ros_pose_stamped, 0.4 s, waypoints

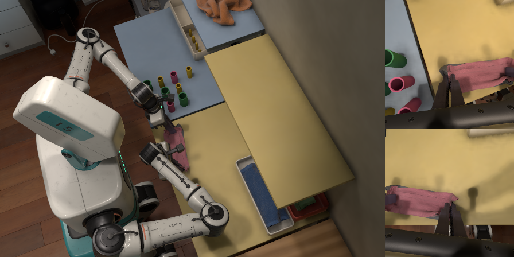R 313 42 27, 29 9 -95, -17 -97 -14, 5. L 345 213 25, 25 -18 -95, -17 -98 13, 6. Base. Camera 267 -600 1515, 9 46 -88, 93 -35 -9
right_pose: {position: {x: 0.3126, y: 0.0417, z: 0.0273}, orientation: {x: -0.983, y: 0.097, z: -0.144, w: 0.059}}
right_gripper: {position: 0.0048}
left_pose: {position: {x: 0.3452, y: 0.2132, z: 0.0252}, orientation: {x: 0.985, y: -0.077, z: 0.134, w: 0.078}}
left_gripper: {position: 0.0060}
base: {forward: 0.0000, left: 0.0000, turn_left: 0.000}

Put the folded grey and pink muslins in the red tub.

right_pose: {position: {x: 0.3130, y: 0.0394, z: 0.0265}, orientation: {x: -0.984, y: 0.094, z: -0.143, w: 0.052}}
right_gripper: {position: 0.0198}
left_pose: {position: {x: 0.3435, y: 0.2133, z: 0.0208}, orientation: {x: 0.985, y: -0.075, z: 0.131, w: 0.078}}
left_gripper: {position: 0.0002}
base: {forward: 0.0002, left: 0.0000, turn_left: 0.000}
